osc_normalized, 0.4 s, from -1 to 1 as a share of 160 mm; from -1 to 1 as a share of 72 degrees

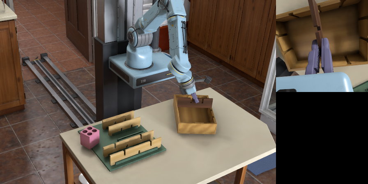R 618 -41 114, 24 41 -88, 85 -53 -1, 5. Base. Camera 1752 -1091 1029, -73 47 -50, 53 85 3

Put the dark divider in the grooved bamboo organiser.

[0.006, 0.005, -0.063, -0.007, -0.006, 0.008, 1.00, 0.000, 0.000, 0.000]
